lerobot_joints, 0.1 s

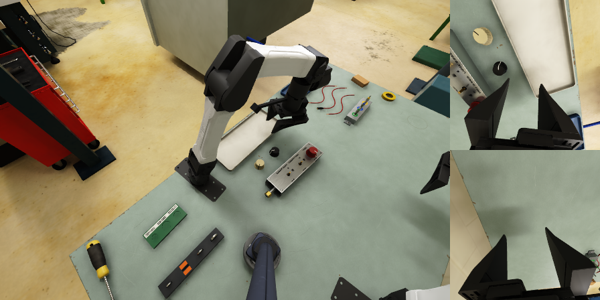R joints -1 21 78 78 86 -2, 394 -295 124, 5 6 -100, -2 100 6, 75. L joints 21 19 88 75 92 -18, 354 208 96, -2 5 -100, 64 77 3, 58. Camera -106 45 632, 42 35 -84, 64 -77 0
{"right_j1.pos": -0.8, "right_j2.pos": 21.0, "right_j3.pos": 78.5, "right_j4.pos": 77.8, "right_j5.pos": 86.3, "right_j6.pos": -2.0, "right_grip.pos": 100, "left_j1.pos": 21.3, "left_j2.pos": 19.2, "left_j3.pos": 88.3, "left_j4.pos": 74.8, "left_j5.pos": 92.2, "left_j6.pos": -18.4, "left_grip.pos": 77}

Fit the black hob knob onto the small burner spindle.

{"right_j1.pos": -0.8, "right_j2.pos": 21.0, "right_j3.pos": 78.5, "right_j4.pos": 77.8, "right_j5.pos": 86.3, "right_j6.pos": -2.0, "right_grip.pos": 100, "left_j1.pos": 28.4, "left_j2.pos": 18.6, "left_j3.pos": 94.4, "left_j4.pos": 69.6, "left_j5.pos": 92.3, "left_j6.pos": -25.1, "left_grip.pos": 77}
